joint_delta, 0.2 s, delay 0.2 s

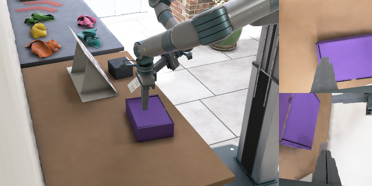R joints 49 40 -113 123 -40 -73 20, 515 -89 184, 86 36 -35, 38 0 93, 0. L joints 85 26 -118 93 83 -60 68, 600 139 162, 0 0 -100, -3 -100 0, 0. Torso joints 905. Base. Camera 936 1283 959, -23 -82 -52, -96 27 -1

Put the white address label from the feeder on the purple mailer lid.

R486335547434580408444500 L500500500501500500500500 B500500500
